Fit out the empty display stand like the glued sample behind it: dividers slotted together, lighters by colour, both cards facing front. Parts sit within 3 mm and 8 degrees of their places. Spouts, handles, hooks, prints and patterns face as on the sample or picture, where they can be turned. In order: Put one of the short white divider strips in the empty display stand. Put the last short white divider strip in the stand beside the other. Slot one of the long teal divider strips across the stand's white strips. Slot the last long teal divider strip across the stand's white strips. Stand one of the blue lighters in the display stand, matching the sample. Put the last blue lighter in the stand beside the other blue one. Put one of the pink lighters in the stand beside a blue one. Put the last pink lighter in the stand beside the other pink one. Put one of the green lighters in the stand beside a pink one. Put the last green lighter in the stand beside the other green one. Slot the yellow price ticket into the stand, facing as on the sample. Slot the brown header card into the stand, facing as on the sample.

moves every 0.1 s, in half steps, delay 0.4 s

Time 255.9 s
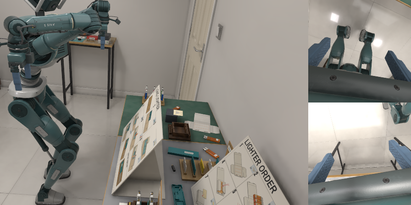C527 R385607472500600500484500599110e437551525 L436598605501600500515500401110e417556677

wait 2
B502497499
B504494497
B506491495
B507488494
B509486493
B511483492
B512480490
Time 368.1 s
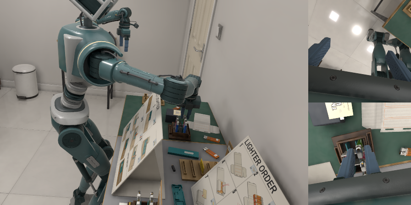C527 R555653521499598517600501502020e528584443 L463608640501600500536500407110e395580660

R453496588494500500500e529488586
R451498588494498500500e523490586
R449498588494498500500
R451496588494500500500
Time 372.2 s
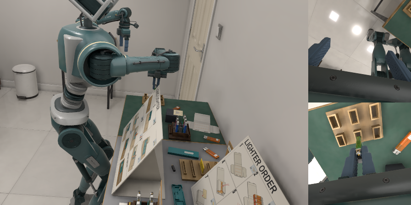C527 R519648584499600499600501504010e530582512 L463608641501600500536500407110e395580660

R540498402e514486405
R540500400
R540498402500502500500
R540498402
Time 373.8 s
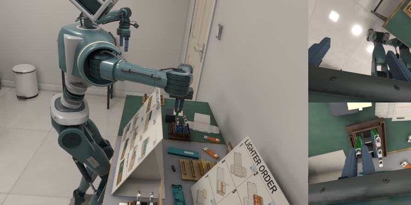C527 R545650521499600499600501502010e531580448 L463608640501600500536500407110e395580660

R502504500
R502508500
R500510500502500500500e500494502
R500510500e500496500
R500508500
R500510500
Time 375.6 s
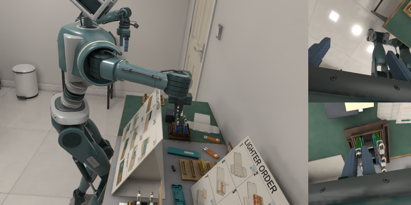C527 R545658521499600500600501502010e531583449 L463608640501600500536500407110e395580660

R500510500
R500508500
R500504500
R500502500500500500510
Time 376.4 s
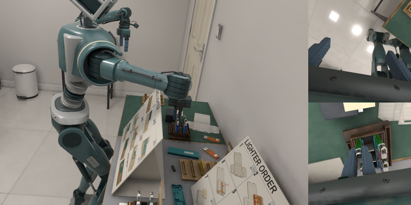C527 R545661521499600500600501502018e531584450 L463608640501600500536500407110e395579660

hold
hold
hold
hold
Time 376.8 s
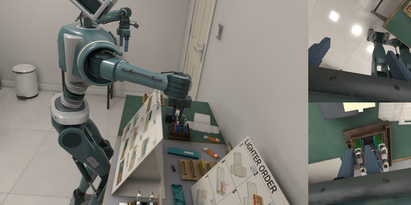C527 R545661521499600500600501502021e531584450 L463608640501600500536500407110e395580660

R500488500
R500474500
R500456500500498500500
R502446496500492500500
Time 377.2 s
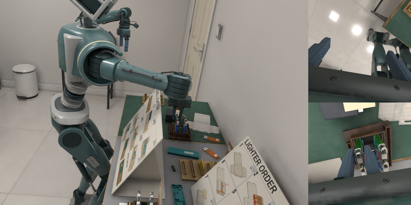C527 R545661521499600500600501502021e531584450 L463608640501600500536500407110e395580660

R508454479502482500500
R513470459504472500540
R516486447504468500540
R515498443504466502540
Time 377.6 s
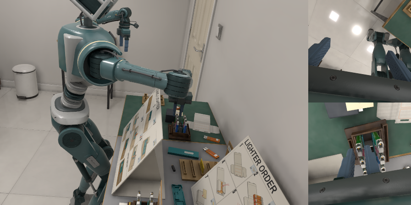C527 R546652520499600500600501504021e531581448 L463608640501600500536500407110e395580660

R517504440504464502540
R517506440504464502533
R517506442504466502500
R517506442504466502500
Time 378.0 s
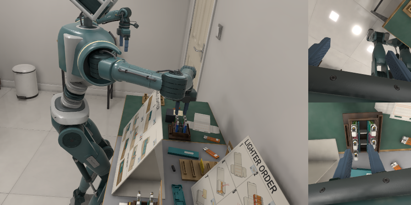C527 R549648510498600503596501528040e525580438 L463608640501600500536500407110e395580660

R517506440504466502500
R517506440504466502500
R515508441502464504500
R515508441502464504500e482496481 Le502500500
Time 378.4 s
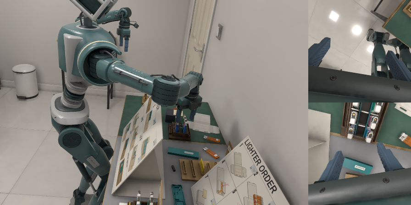C527 R553650497495600506585501552073e519581429 L463608640501600500536500407110e395580660

R515506441502466504500
R517504440502466504500
R515506441502464504500
R515506441502464504500
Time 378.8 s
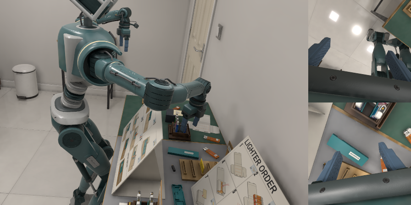C527 R556651484491599508569501573073e513582423 L464608640501600500536500407110e395580660

R517506438502464504500
R517506438500466504500
R515506439500466504500
R515506441500466504500
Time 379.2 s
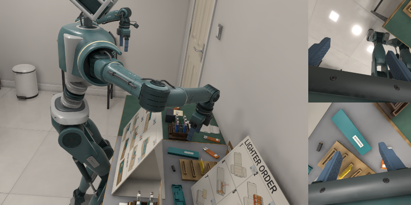C527 R560652471486599507547501588073e510582421 L464608640501600500536500407110e395580660

R515510443500466504500
R516514447500466504500
R510520455500470504500
R507522467498476502500
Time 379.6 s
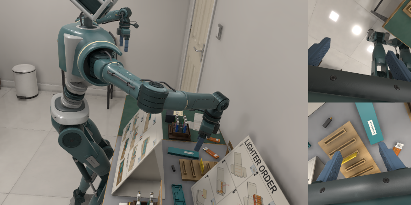C527 R564654457481598504522501597073e510583420 L463608640501600500536500407110e395580660

R505520484498484502500
R504514494500492502500
R502506498500496500500
hold
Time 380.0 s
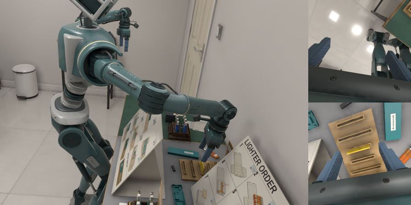C527 R567658447477597499499501600073e511584421 L463608640501600500536500407110e395580660

hold
R502510500
R502520500500500498500
R502530502
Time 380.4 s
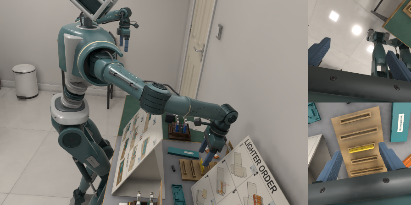C527 R567659446477597499496500600073e512585422 L463608640501600500536500407110e395580660

R502534502
R502528500
R500520500e506498506
R500510500
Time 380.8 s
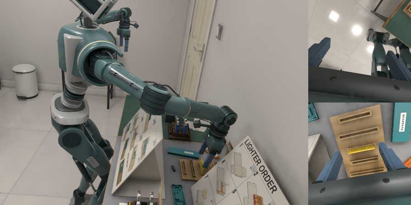C527 R567664446477597499496500600073e512586423 L463608640501600500536500407110e395580660

hold
hold
R500500500500500500482
hold
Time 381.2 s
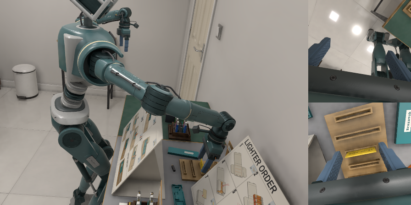C527 R567668446478597499496500600073e514586424 L464608640501600500536500407110e395579660

hold
hold
hold
hold
R500486500500500500495
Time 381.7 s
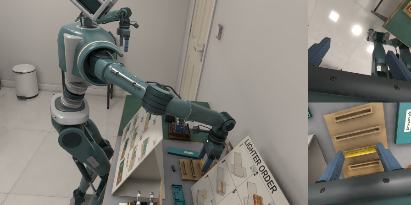C527 R567668446478597499496500600060e514586424 L463608640501600500536500407110e395579660

R498470502
R493452513
R488440527
R478438554
R466448577
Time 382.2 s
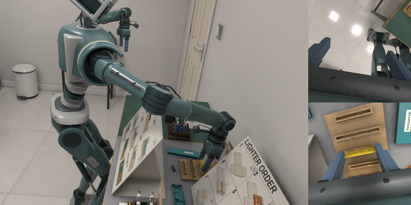C527 R568666447478597499496500600059e513585423 L464608640501600500536500407110e395579660

R461460589
R459468596500502502500
R458472598
R457474596e522488522
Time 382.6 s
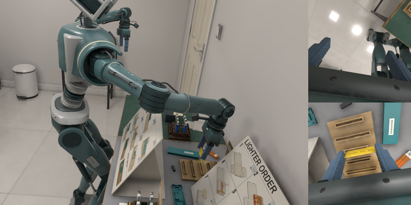C527 R562652458478598498496501600059e511582421 L463608640501600500536500407110e395579660

R458474598e526486528
R458476598502502500500e529488532
R458482598e533490539
R458488598
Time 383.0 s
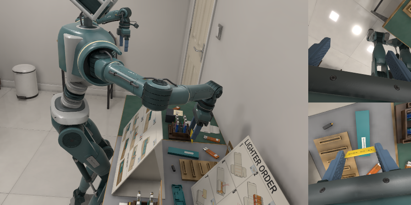C527 R554646476478597498497501600059e515581425 L464608640501600500536500407110e395579660

R461502591
R465522583
R476548556500502502500
R488570529
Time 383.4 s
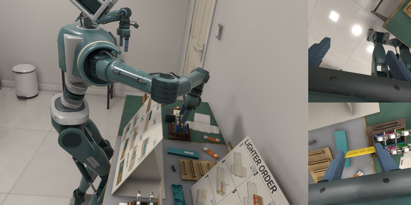C527 R545642497478598498497501600059e522578434 L464608640501600500536500407110e395580660

R497574508
R500568500e505518510
R502550500e502514506
R502530500e502512506
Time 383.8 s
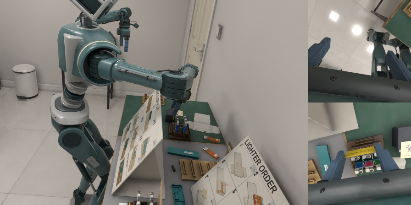C527 R538651513477597498498502600059e528582443 L463608640501600500536500407110e395580660

R500514500
hold
hold
hold
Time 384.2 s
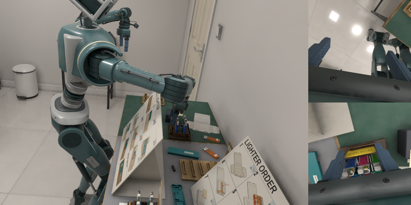C527 R537662513477597499498501600059e529586445 L463608640501600500536500407110e395580660

hold
R502502500
R502506502
R502510502
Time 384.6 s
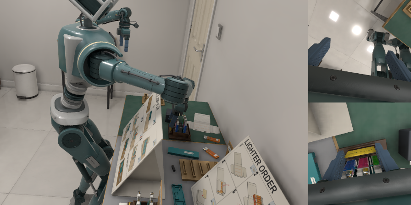C527 R538663513477597499498501600059e529586445 L464608640501600500536500407110e395580660

R502510500
R500508500
R500508500
R500510500
R500510500
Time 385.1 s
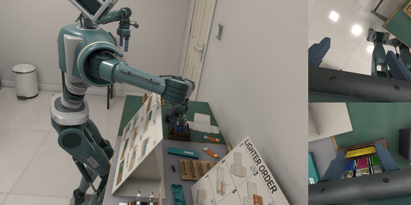C527 R538665513477597499498501600059e529587446 L464608640501600500536500407110e395580660

R500510500
R500508500
hold
hold
